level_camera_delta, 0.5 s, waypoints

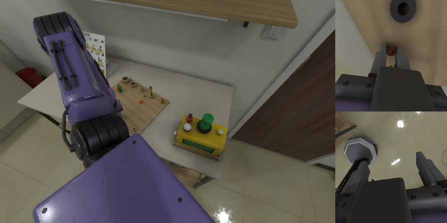R 652 283 -250, 0 100 0, 67 0 -74, 94. L -305 718 444, 0 100 -1, 90 0 44, 21. Base. Head 48 56. Camera 748, 0 83 56, 100 0 0

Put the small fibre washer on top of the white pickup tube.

R500500500 L520460500500501501498 B500500500
